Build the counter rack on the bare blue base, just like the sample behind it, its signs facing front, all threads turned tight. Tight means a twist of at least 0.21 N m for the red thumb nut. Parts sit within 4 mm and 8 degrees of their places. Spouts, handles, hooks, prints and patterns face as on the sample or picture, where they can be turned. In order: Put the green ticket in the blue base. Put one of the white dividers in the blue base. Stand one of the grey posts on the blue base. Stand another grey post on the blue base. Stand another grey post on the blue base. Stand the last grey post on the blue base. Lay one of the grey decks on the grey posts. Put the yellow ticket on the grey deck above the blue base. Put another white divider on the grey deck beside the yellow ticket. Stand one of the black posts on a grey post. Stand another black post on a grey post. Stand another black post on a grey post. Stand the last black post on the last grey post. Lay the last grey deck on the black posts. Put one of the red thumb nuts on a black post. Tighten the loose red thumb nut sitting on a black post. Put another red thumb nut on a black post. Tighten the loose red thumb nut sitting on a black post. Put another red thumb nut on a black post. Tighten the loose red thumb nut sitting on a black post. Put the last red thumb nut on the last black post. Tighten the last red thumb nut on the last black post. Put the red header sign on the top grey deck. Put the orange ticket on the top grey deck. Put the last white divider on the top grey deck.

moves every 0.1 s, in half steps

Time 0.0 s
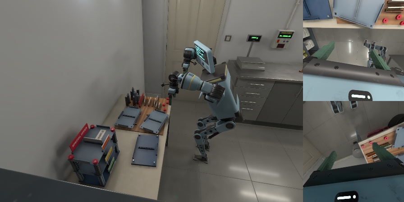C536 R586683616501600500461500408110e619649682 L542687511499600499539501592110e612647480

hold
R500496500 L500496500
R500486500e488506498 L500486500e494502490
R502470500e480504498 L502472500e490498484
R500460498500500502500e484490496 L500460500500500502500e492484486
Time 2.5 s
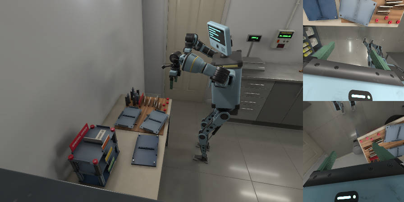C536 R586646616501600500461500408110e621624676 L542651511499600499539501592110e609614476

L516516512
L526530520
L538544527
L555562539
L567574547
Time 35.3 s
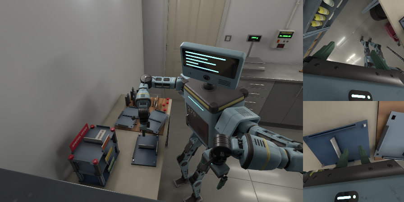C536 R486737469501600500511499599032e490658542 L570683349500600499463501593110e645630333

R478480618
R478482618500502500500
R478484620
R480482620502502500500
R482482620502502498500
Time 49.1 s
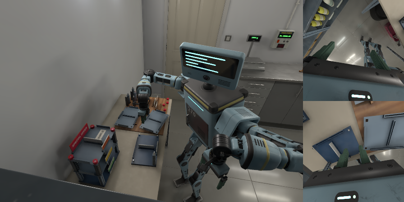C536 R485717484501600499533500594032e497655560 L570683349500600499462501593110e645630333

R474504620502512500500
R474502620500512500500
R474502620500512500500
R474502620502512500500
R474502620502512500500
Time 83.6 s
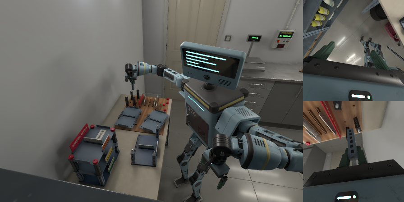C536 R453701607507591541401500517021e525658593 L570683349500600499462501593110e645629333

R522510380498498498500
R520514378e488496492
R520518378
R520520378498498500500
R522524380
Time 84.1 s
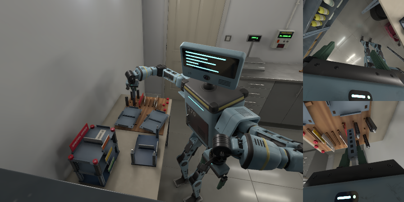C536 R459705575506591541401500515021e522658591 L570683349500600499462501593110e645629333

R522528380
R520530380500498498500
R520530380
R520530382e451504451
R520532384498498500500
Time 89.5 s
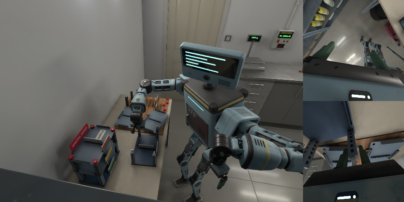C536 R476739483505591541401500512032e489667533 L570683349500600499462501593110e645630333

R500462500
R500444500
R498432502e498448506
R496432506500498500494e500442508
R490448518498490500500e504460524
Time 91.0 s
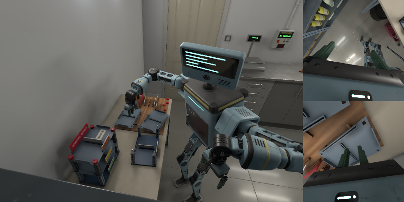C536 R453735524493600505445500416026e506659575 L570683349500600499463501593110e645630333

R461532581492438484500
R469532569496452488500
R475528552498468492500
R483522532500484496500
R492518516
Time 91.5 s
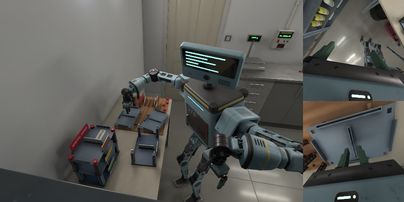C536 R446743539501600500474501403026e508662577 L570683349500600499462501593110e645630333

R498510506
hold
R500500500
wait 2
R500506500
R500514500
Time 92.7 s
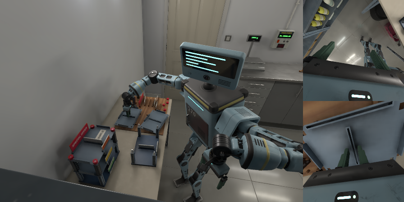C536 R446753539501600501474501403026e506666575 L570683349500600499462501593110e645630333

R500518500
R498508500
hold
R500500500
hold
R502500500498500500474
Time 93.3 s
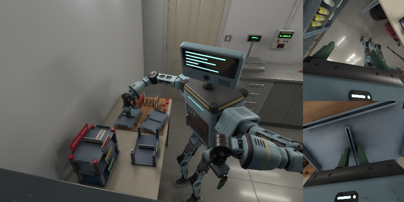C536 R446755539501600501474501403026e506667574 L570683349500600499463501593110e645630333

hold
hold
hold
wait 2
R500490500
R500476496
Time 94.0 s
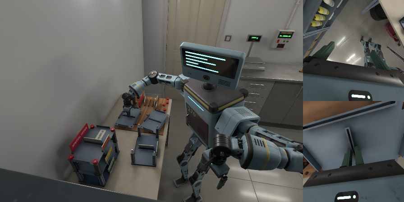C536 R446754539501600500474500403010e506667575 L570683349500600499463501593110e645630333

R504456486500502502500
R512438474500510500500
R519432462500526500500e502470506
R521432456500542500500
R521440456500550500500
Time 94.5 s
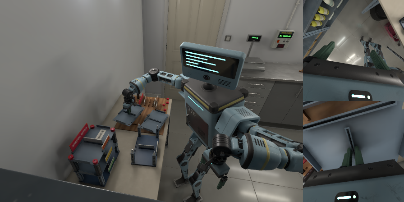C536 R450737530500600501452500412010e507661577 L570683349500600499462501593110e645630333

R521446460500552498500
R521450460500554498500
R519452458500554500500
R519456456500554500500
R521460454498554500500
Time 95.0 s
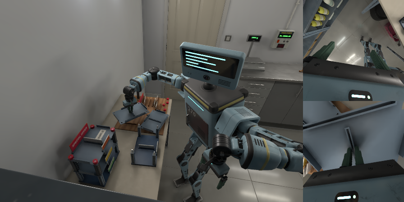C536 R455725519501600501415501448010e506657575 L570683349500600499462501593110e645630333

R523466452498554500500e490484486
R523468452500554500500e488482482
R525472450500554500500e486486480
R525476448500554500500e486490478
R527482448500554500500e484492474
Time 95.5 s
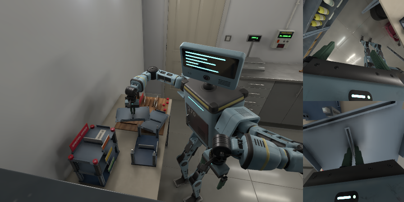C536 R462718505501600501400501498010e503654570 L570683349500600499463501593110e645630333

R525480444500554500500e484488472
R529490444500554500500e482492470
R527490442498554500500e481492468
R529494442498554500500
R529494440500554500500
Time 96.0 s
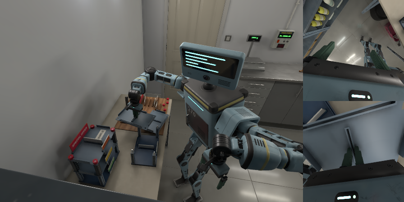C536 R469715491501600500410501543010e498652562 L570683349500600499462501593110e645630333

R529498440500554500500
R529498440500554500500
R529498440500554500500
R529498440500554498500
R529498440498554498500e485490450
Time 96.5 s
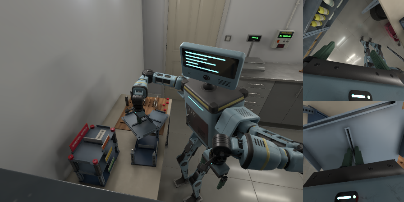C536 R478715472502600501448500585010e492651549 L570683349500600499463501593110e645630333

R529498440498554500500
R531496439500554502500
R531498439500554500500
R531498437500552500500
R531502435500548500500
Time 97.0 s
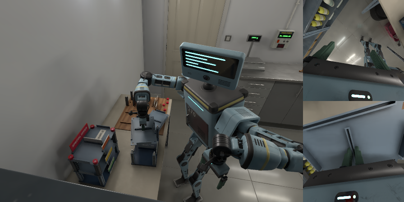C536 R486715455501600500496500600010e489649533 L570683349500600499462501593110e645630333

R527510442500536500500
R523518454500522500500
R514520472
R506516488
R500510498
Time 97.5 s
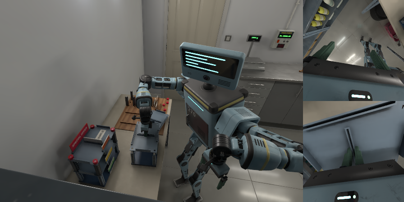C536 R491720446501600501511499599010e488651522 L570683349500600499463501593110e645630333

R500502502
hold
R500496500500502500500
hold
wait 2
R500500500
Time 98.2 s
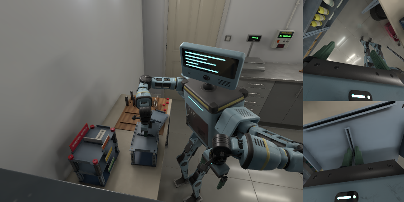C536 R490720446501600501511499599010e488652523 L570683349500600499462501593110e645630333

R500504500
R500508500
R500508500
R500508500e500498498
R500510500e500498498
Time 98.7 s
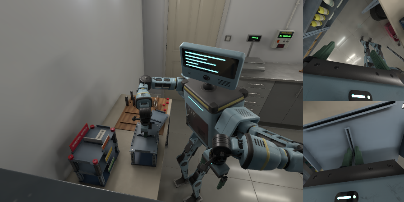C536 R490723447501600501511499599010e488652522 L570683349500600499462501593110e645630333

R500508500
R500508500
R500510500
R500510500
R500508500
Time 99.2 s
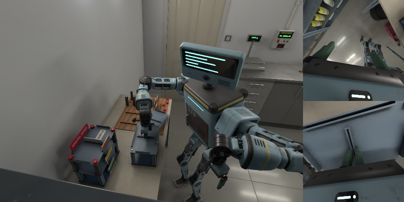C536 R490726447501600501511499599010e488654522 L570683349500600499462501593110e645630333

R502508500
R502510500
R500510500
R500508500
R500506500
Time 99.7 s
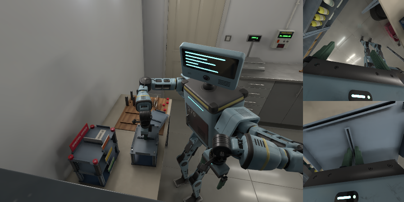C536 R490729447501600500511499599010e488656522 L570683349500600499462501593110e645630333

R500504500
hold
hold
R500498500
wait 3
R500500500500500500516
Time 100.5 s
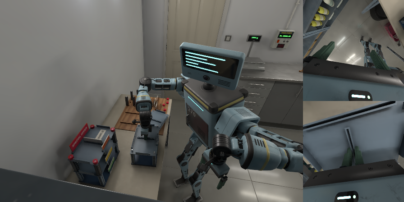C536 R490729447501600500511499599010e488656522 L570683349500600499462501593110e645630333

hold
hold
hold
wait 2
R500494500
R500484500
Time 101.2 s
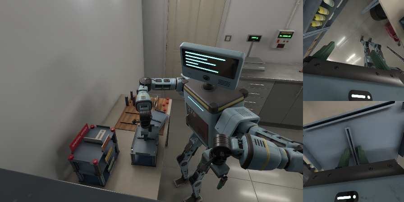C536 R490729446501600500511499599026e488655522 L570683349500600499462501593110e645630333

R500470502
R500462506500500500486
R496464522
R491472542500498500500
R487478570500488500500
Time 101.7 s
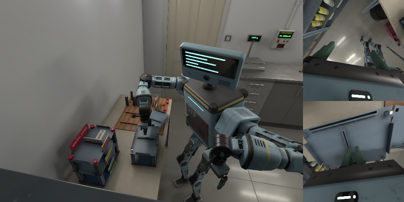C536 R489720453501600500509500600012e489651527 L570683349500600499462501593110e645630333

R484484594500478500500
R482492610500468500500
R482498618500462500500e530498612
R488504620500458500500e540500613
R496510620502458500500
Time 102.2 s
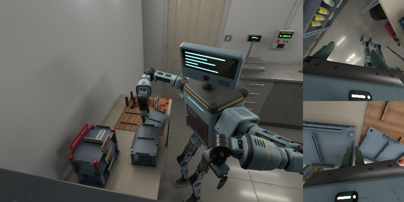C536 R485719484501600500476501597012e495651557 L570683349500600499462501593110e645630333

R502514620502458500500
R506520622502458498500
R510522620500458500500
R512524618500460500500
R516526618502460500500
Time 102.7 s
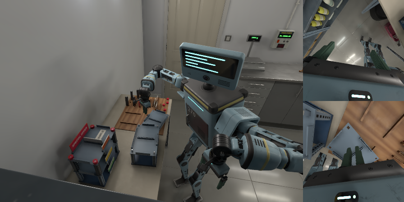C536 R487724517501600500441501581012e515657585 L570683349500600499462501593110e645630333

R520528618502458500500
R522530616500458500500
R524530614500458500500
R530528614502458500500
R536528613502458500500e611516538
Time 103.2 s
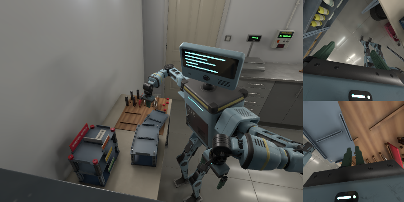C536 R494732549501600500415501552012e544661602 L570683349500600499462501593110e645630333

R542530609500458500500e612516528
R548530605500458500500e608510518
R558530597502462500500e604502510
R559526585502470500500e598500504
R551524567500480500500e576498499
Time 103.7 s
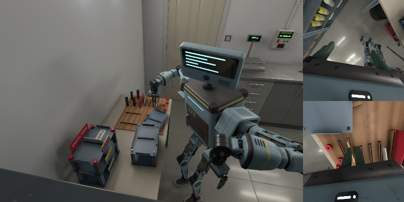C536 R509740575501600500402501521012e573664607 L570683349500600499463501593110e645630333

R539524549500490500500e554496497
R525520532
R510514516
R502508506
hold
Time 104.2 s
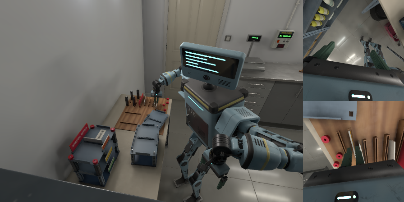C536 R513744581501600500402501519012e581663606 L570683349500600499462501593110e645630333

hold
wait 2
R502510498
R502520498
R500530500
R500536500e486508500
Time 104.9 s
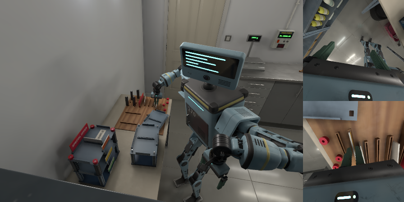C536 R513749581501600500402501519012e580663607 L570683349500600499462501593110e645630333

R500530500e488508500
R500520500500498500500e490504500
R500510500
hold
hold
R500500500500500500488
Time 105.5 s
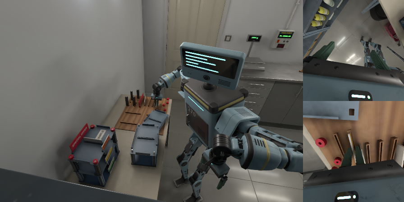C536 R514753581501600500402501518012e578664607 L570683349500600499462501593110e645630333

hold
hold
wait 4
R500498500
R500494500
R500492500
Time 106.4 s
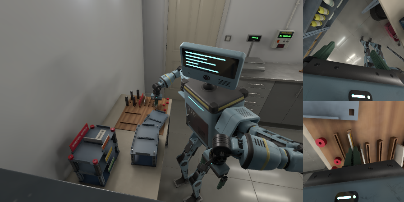C536 R514752581501600500402501518003e578664607 L570683349500600499462501593110e645630333

R500492500
R500490500
R500490500
R500490500
R500490500
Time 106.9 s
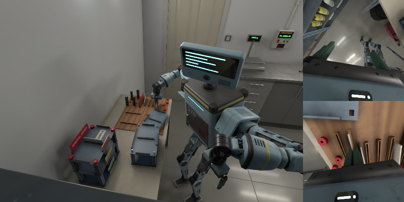C536 R514750581501600500402501518003e579663607 L570683349500600499462501593110e645630333

R500490500
R500492500
R500494500
hold
hold
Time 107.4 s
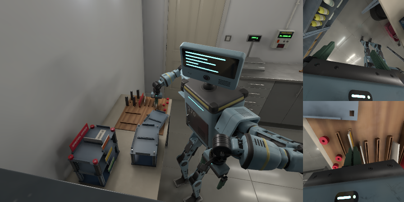C536 R514748581501600500402501518003e580663607 L570683349500600499463501593110e645630333

hold
R498490500
R498480498e504504498
R494466490e500504498
R484456478500498500500e490500500
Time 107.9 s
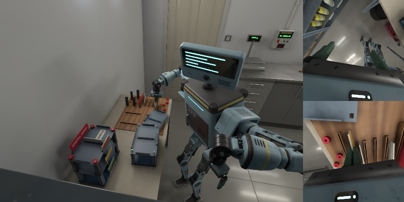C536 R512742580501600500402501518003e580663607 L570683349500600499462501593110e645630333

R467450461500488500500e464498503
R453450441500472500500e438500503
R443456425500450500500e416496501
R441466417500434500500e400498494
R449470411500428500500
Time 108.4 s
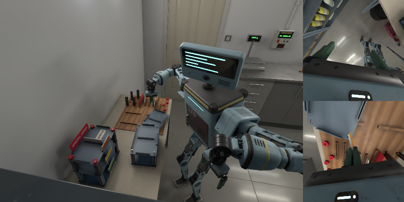C536 R500731564501600501402501483003e562662606 L570683349500600499462501593110e645630333

R460472407500426500500
R472472402500424500500
R480472400500426500500
R486472398498426500500
R490472396498426500500
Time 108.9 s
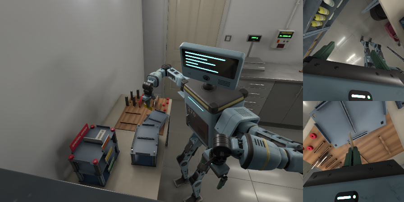C536 R493723534501600500443501418003e537660599 L570683349500600499463501593110e645630333

R496472394500426500500
R500472394500426500500e409480439
R502472394500426498500
R504472394500426500500
R508476394498426500500
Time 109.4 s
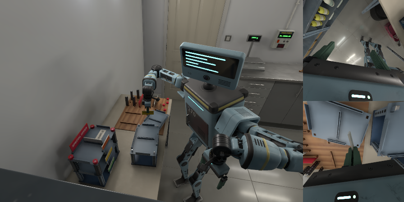C536 R493715504501600501511501401003e512655582 L570683349500600499463501593110e645630333

R510476394498426500500e431478415
R514480394500426500500e434476405
R516484394500426500500e442482401
R520488396498426500500e452488399
R526490396498426500500e460490397
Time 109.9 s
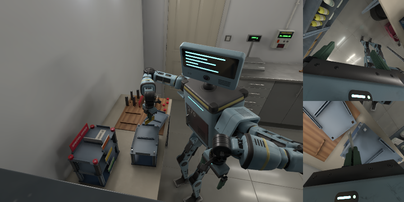C536 R497711478501600500568500427003e495650555 L570683349500600499462501593110e645630333

R534498397500426500500e466496393
R540504399500426500500e474500392
R542510403498434500500e482506396
R541514411498448500500e490508402
R535522429500466500500
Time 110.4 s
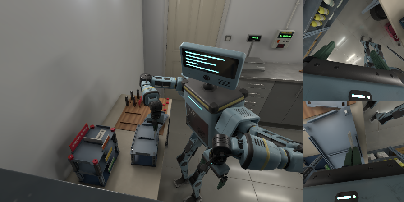C536 R509713449501600500599499485003e489650526 L570683349500600499462501593110e645630333

R525524450500484500500
R514522474
R504518490498500500500
R502510498
hold
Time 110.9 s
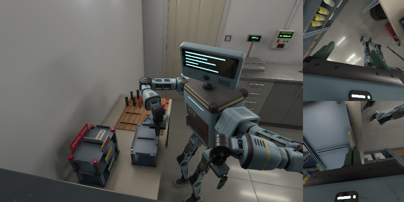C536 R512718444501600500599499489003e489654518 L570683349500600499463501593110e645630333

hold
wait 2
R498502500
R498506500
R500508500
R500508500502500500500
